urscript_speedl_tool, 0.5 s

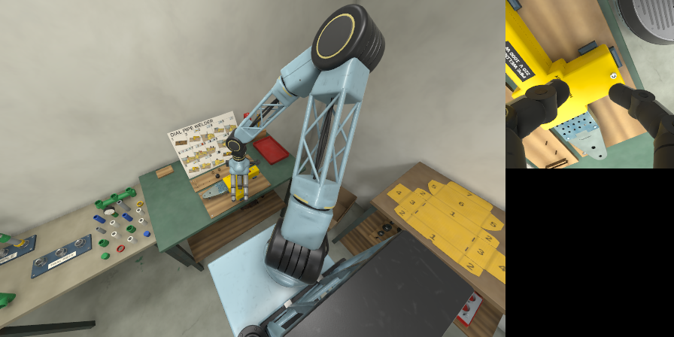R -67 761 538, -1 100 -5, 3 -5 -100, 40, tips 0 -33 176, 30 125 157, 0 30 178, -30 124 158. Base. Camera 876, 0 77 63, 100 0 0

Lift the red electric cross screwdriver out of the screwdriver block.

speedl(in_tool([-0.001, -0.121, -0.046, 0.05, -0.08, 1.45]), a=5)
rq_move(160)
set_thumb([0.000, -0.006, 0.000])
set_index([0.000, 0.000, 0.000])
set_middle([0.000, 0.008, 0.000])
set_ring([0.000, 0.002, -0.002])
set_base([0.000, 0.000, 0.000])
